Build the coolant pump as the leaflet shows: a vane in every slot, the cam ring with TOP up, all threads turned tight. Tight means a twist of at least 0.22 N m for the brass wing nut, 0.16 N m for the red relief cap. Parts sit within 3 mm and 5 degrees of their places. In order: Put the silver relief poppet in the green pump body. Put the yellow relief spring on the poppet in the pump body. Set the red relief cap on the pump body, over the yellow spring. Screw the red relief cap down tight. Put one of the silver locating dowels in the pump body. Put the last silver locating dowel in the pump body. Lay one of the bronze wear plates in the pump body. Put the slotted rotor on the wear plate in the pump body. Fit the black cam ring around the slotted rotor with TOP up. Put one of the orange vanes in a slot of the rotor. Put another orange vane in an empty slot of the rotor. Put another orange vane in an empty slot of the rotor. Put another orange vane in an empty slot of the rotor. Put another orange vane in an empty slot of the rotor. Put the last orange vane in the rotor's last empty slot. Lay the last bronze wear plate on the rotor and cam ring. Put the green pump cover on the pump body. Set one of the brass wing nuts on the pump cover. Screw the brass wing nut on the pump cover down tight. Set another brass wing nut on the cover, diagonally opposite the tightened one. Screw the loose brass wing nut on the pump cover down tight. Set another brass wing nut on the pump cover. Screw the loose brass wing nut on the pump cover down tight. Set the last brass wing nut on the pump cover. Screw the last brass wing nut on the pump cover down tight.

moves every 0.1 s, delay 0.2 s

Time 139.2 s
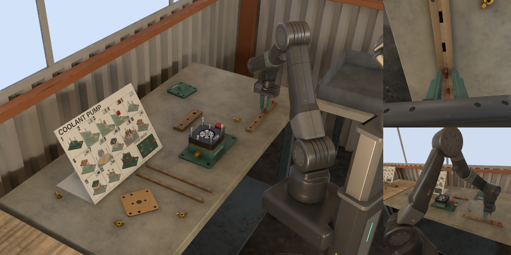C533 R588786721500600500414500552019e593665652

R500498499500500500481
hold
hold
hold
hold
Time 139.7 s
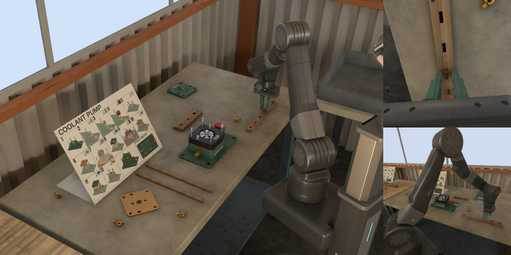C533 R588786721500600500414500552019e593665652

hold
R500498499
R500489499
R499479498
R495470493
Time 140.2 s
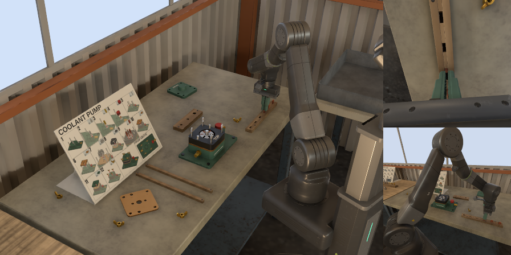C533 R588785721500600499414500552004e593665652

R488466486
R480465478
R474467471
R470471467
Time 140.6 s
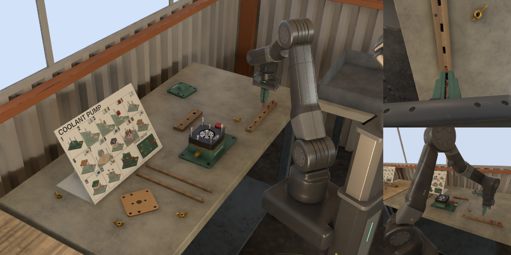C533 R585772717500600500414500552004e594660644

R468475465
R466480464
R465484462
R465486462
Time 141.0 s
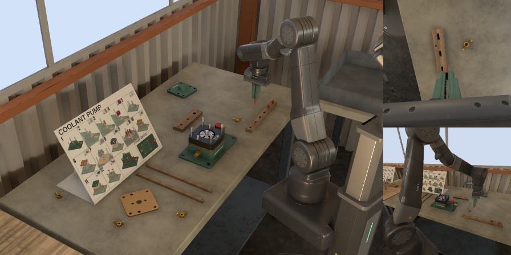C533 R572761703500600500414500552004e593653630

R465488462
R464491462
R464493461
R464495461
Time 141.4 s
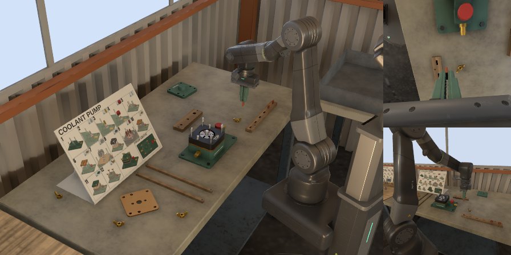C533 R556755687500600500414500552004e592649617

R464496461
R463498461
R463500461
R464503462
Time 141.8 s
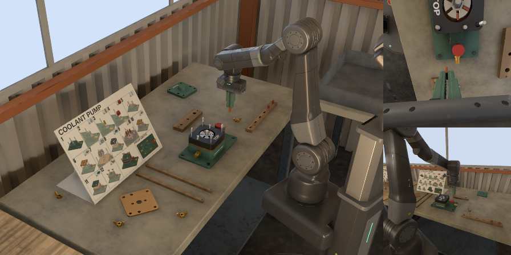C533 R541753670500600500414500552004e591648609

R464505462
R465510463
R468514466
R475516474
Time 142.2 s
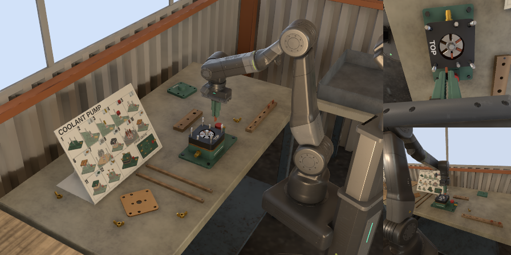C533 R525755654500600500414500552004e587648604

R484514483
R493509492
hold
hold
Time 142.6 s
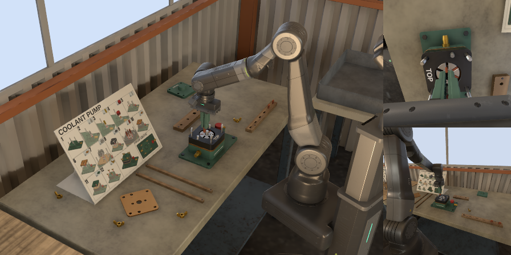C533 R516761644500600500414500552004e580649603

hold
R501507501
R501515501500499499500
R501516501
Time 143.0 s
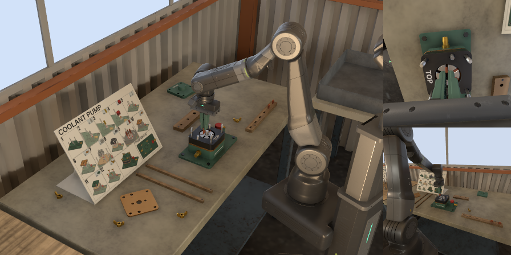C533 R516762644500600500414500552004e579650603

R501513500
R501513500
R501513500
R501508500
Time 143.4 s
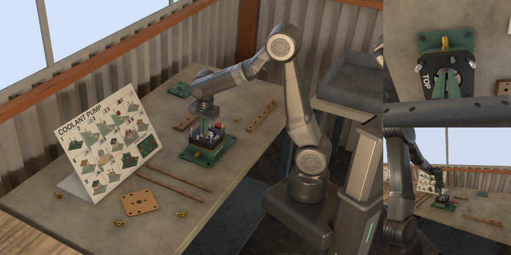C533 R516768644501600500414501551004e576651604

R501502500
hold
hold
R501500500501500500510
hold
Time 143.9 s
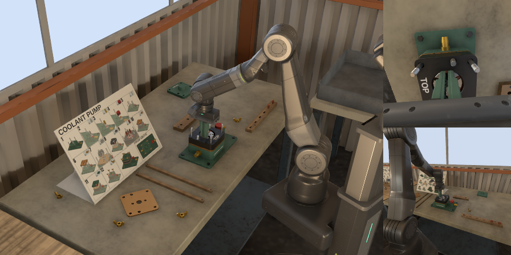C533 R516772644501600500414501551004e573652605

hold
hold
hold
hold
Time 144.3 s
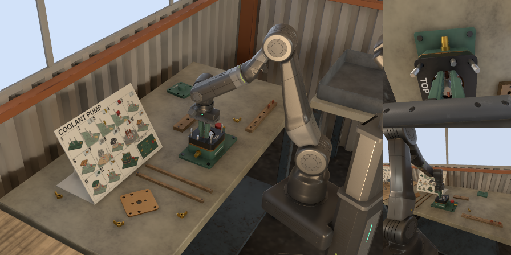C533 R516772644501600500414501551014e573652605

R501493500
R503482502
R510475510500500500504
R522474522
R531479532
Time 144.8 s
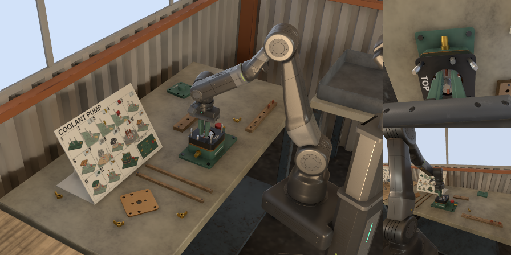C533 R516768644501600500414501551014e575651605

R536484538
R538489540500500500500
R538493540
R538496540500500500500
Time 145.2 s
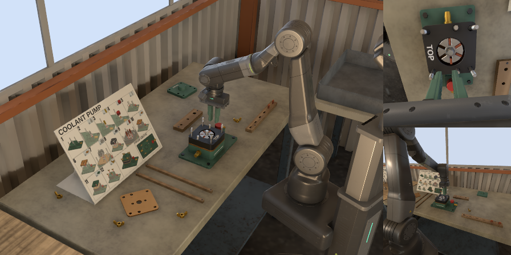C533 R527759657501600500414501551018e584649606

R539497540
R539499541
R538501541
R538503541
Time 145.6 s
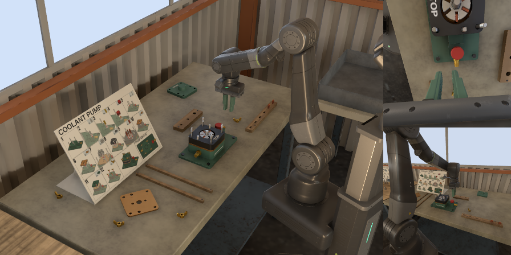C533 R543757674500600499414500551018e589648612

R538505540
R538506540
R538507540
R538509540501501500500
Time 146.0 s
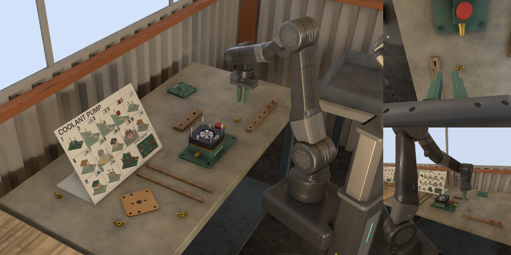C533 R559758692500600499414500551018e591650621

R537511539
R536514538
R536517538
R535521536
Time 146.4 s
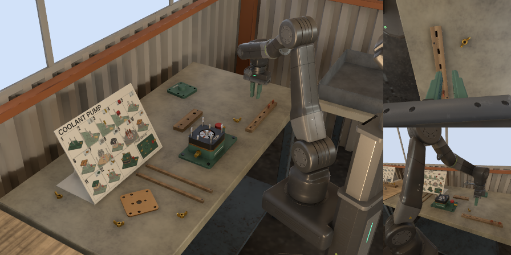C533 R575762709500600500414500552018e593654633

R532525534
R526526527
R518524518
R509516509
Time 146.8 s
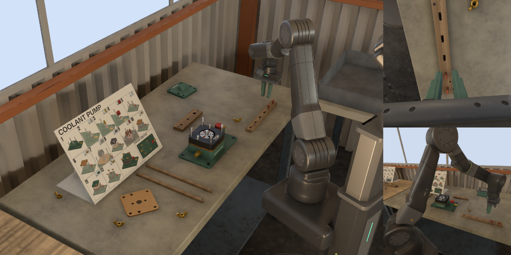C533 R590771726500600500414500552018e596662648

R503507503
hold
R500499498
hold
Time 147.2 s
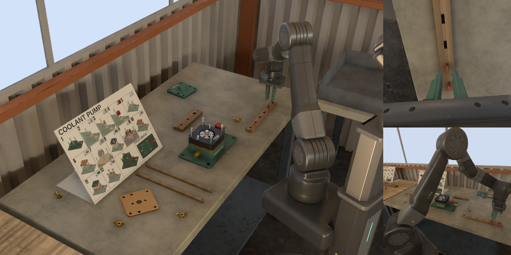C533 R595779731500600500414500552018e597667655

hold
hold
R499498498
hold
R499499498
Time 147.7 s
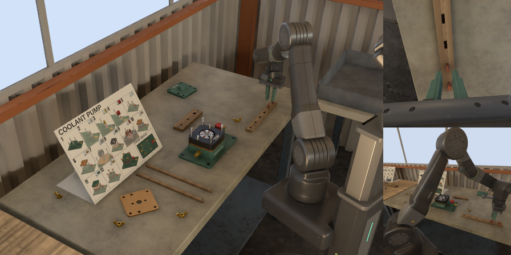C533 R595779731500600500414500552018e597667655

hold
hold
R500507500
R499515500
R499517500500499500500
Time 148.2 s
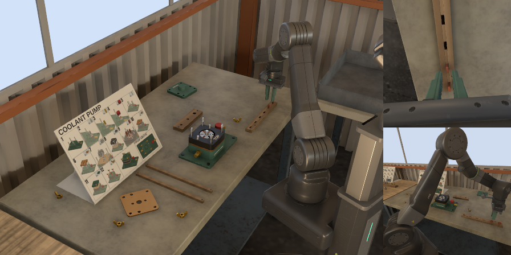C533 R595779731500600500414500552018e597666655

R500514499
R501508498
hold
hold
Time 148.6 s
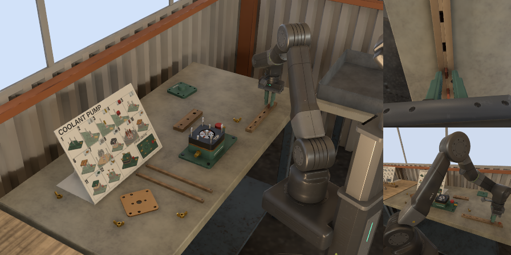C533 R595786731500600500414500551018e596669658

R499498499500500500482
hold
R500499499
hold
hold
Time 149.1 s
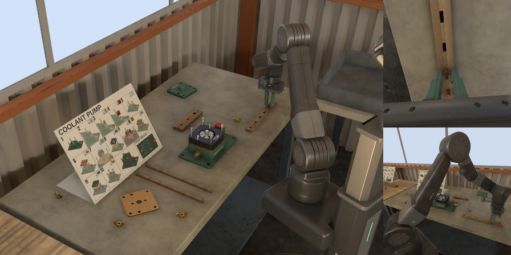C533 R594786731500600500414500551018e596670659

hold
R500498498
R500489498
R499478498500501500500
R496472495500506500500
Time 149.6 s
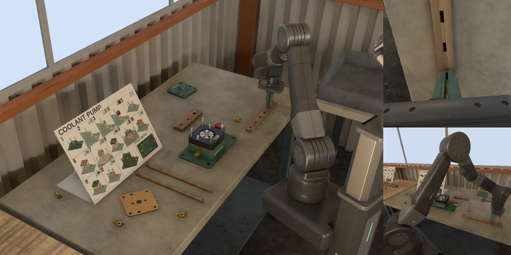C533 R595786731500600500414500551004e596669659

R493471491500512500500
R488470485500516500500
R485470481500517500500
R482473477500518500500
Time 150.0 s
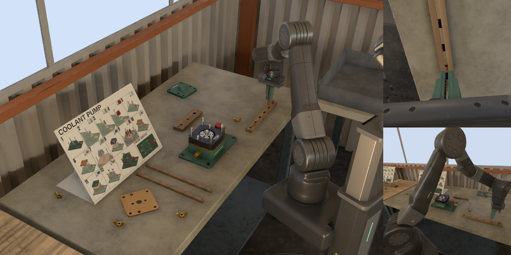C533 R593775730500600500419500558004e596665653

R480476475500519500500
R478479473500518500500
R478481473500518500500
R477483472499518501500
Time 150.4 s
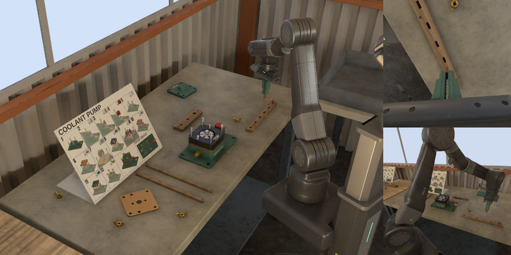C533 R586764721500600500437500578004e595658641

R477485471499518501500
R476487471500519500500
R476489470500519500500
R476490470500518500500
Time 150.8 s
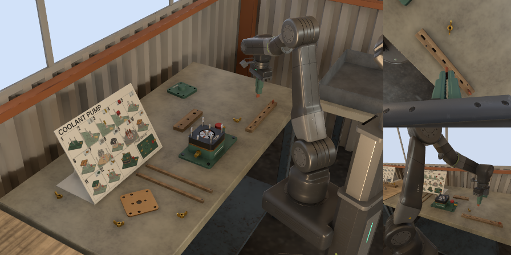C533 R576757709500600500460500592004e594653630

R476491470500518500500
R475492470499518501500
R475493470499518501500
R476494470500519500500
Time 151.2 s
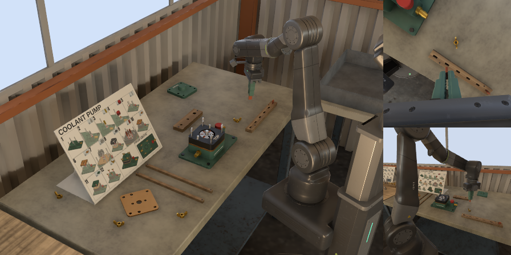C533 R566753697500600501487499599004e594650620

R475496470500519500500
R475497469500518501500
R475498470500518501500
R475498470499519500500
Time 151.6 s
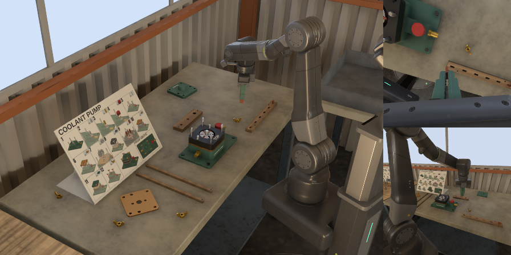C533 R555750684500600501515499599004e594648612

R475500470499519500500
R475501470500518501500
R476502470500518501500
R476504470499518500500
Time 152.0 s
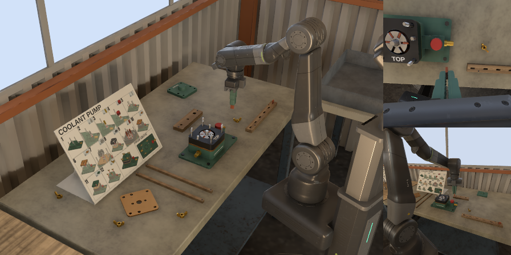C533 R544750671500600500541500591004e594647607

R476506470499519500500
R476508470500519501500
R476510471500518501500
R478514473499518500500
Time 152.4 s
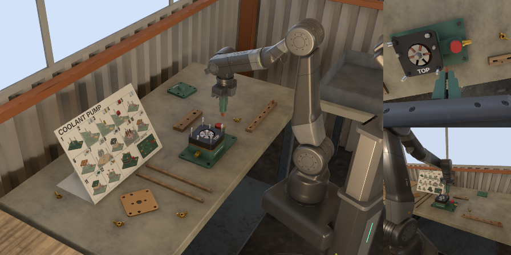C533 R533752658501600500564500577004e592647603

R480517476499518500500
R485517482500514501500
R491514488500510501500
R497508494
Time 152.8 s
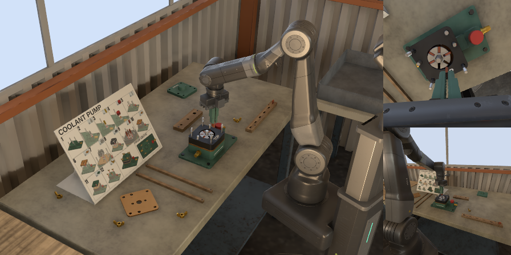C533 R524758646501600500583499556004e586648602

R500502498500502500500
R501499500
hold
hold
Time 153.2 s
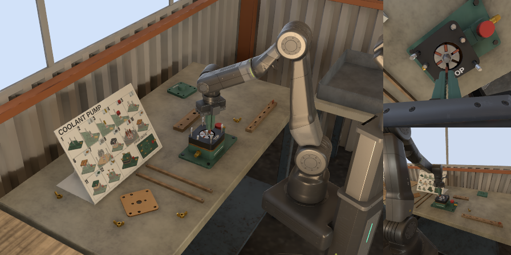C533 R521762643500600500588500548004e583648602

hold
hold
R502500501
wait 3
R501507499
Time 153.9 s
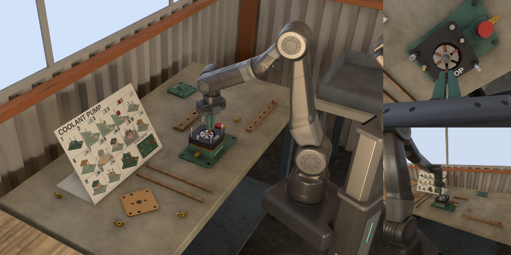C533 R521762644500600500588500548004e583648602

R501514499
R501516500
R501513500
R501513500
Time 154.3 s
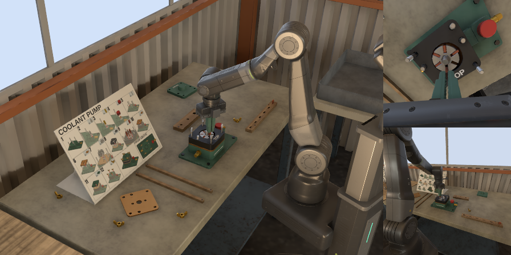C533 R521766643500600500588500548004e582649603

R501513500
R501508500
hold
hold
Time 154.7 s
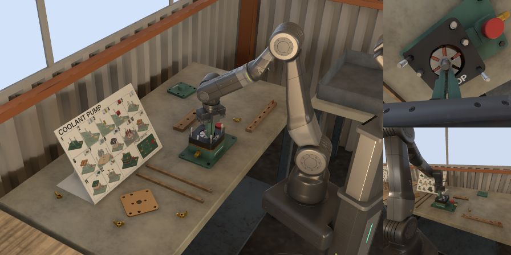C533 R522771643500600500588500548004e578650604

R501499500499500500510
hold
hold
hold
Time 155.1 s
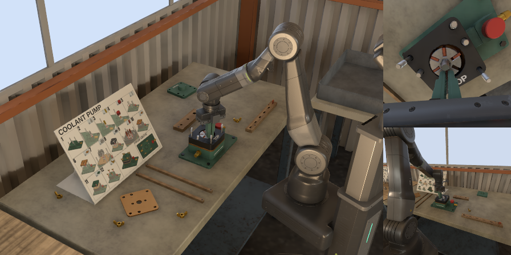C533 R522771643500600499587500548004e578650604

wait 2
R501498500
R501488500500499500500
R503477503500497500500
R510472510501491501500
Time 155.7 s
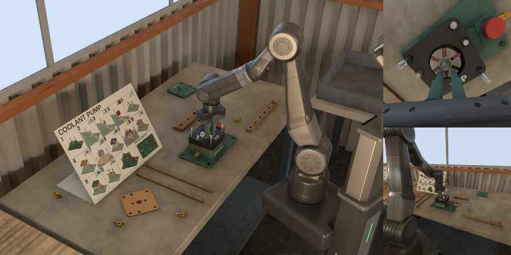C533 R522771644500600499588500548014e578650604

R517471518500485500504
R522475525500481500500
R525480530500480500500
R527486532500481500500
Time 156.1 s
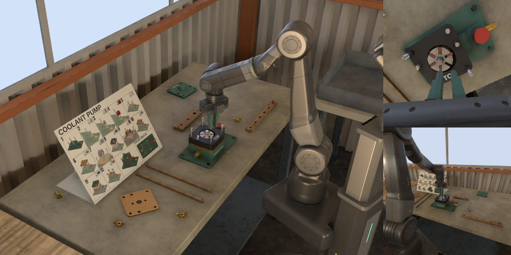C533 R525760648500600500581500559014e585648603

R527489532500481500500
R528493533501481499500
R528495533501481499500
R528498533501481500500
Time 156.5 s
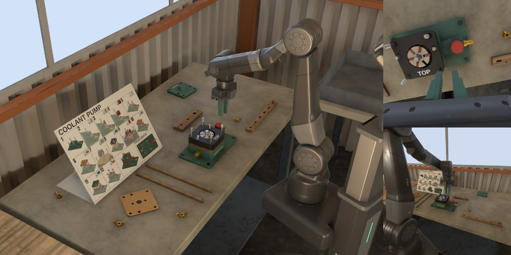C533 R536754661499600499560501580018e591647605

R528499534501481500500
R529500534500480500500
R529501533500480500500
R528503533501481499500
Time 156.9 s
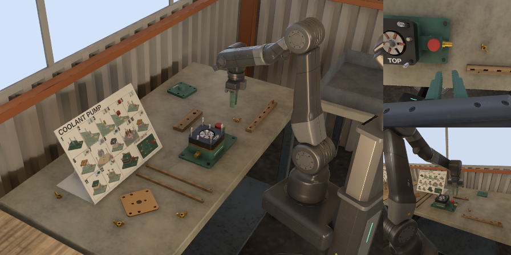C533 R548753676500600500536500593018e593647610

R528504533501481499500
R528505533501481500500
R528506533501481500500
R528506533501481500500
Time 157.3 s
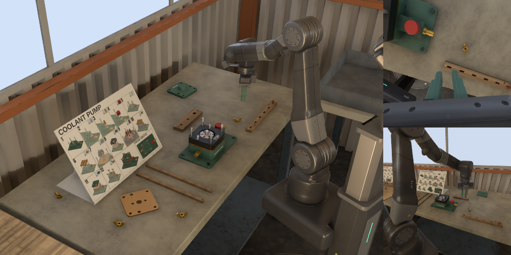C533 R560754690500600500507500600018e593649617

R528507533500481500500
R528509532500480500500
R527510532501480499500
R527510531501481499500
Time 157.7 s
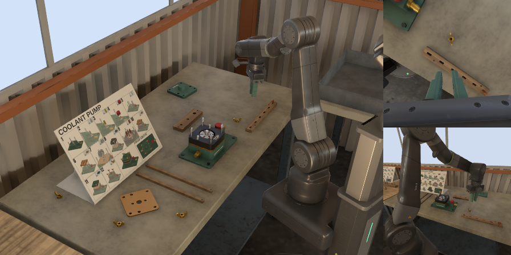C533 R571757705499600500479500598018e593652628

R527511531501481500500
R527513531501481500500
R526514531501481500500
R525516530500481500500
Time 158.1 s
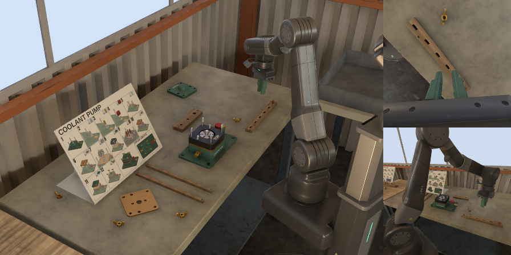C533 R583761719500600500452500588018e595657639

R525518529500481500500
R524521527501481500500
R522523524501482500500
R516521518501485500500
